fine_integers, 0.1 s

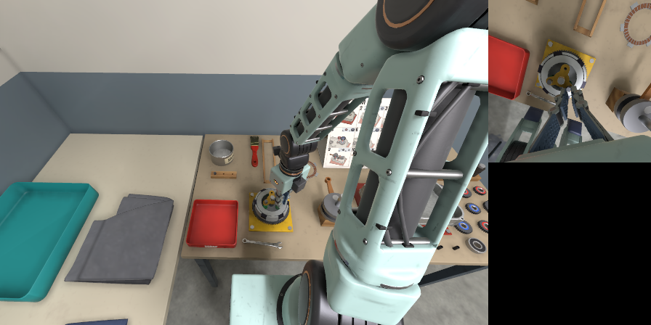R 350 18 122, 0 0 -100, 59 -81 0, 9. Base. Camera -4 136 753, 63 1 -77, 2 -100 0
35032,1807,12182,-29855,-9690,-2,912,0,0,0

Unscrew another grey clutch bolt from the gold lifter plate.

35333,1713,12182,-26625,-16625,9,678,-11,17,-3
